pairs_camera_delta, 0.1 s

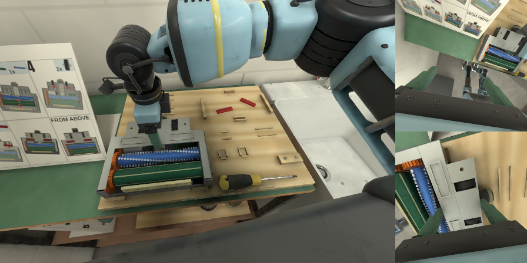R -109 -6 427, -1 59 81, -11 -80 59, 86. L -320 -12 137, 0 62 79, 98 -16 13, 110. Base. Head -12 52. Camera 411, 0 -62 -79

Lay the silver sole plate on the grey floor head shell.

R: position x=+0 y=+1 z=-1 rotation rx=+0.4 ry=+0.5 rz=-0.3 grip=-10 | L: position x=+0 y=+0 z=+0 | base forward=+0 left=+0 turn_left=+0.0
